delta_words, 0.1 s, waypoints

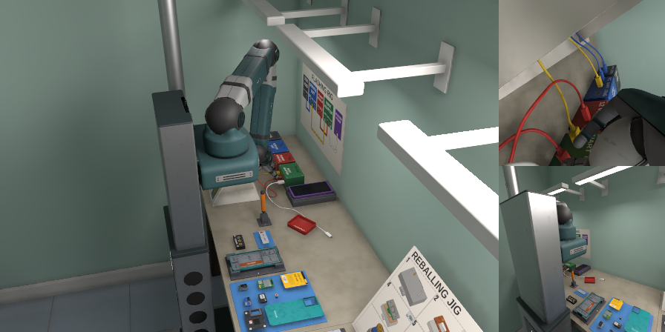R 77 1041 1641, 51 85 12, -20 -2 98, 7, tips 15 31 125, 16 63 125, 7 44 74. Base. Camera 1095, -1 52 85, 100 3 0

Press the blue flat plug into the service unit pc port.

R down 9 tipaway 5 ccw 1 tipright 3 open 1t500500500i500500500m500500500 B500500500
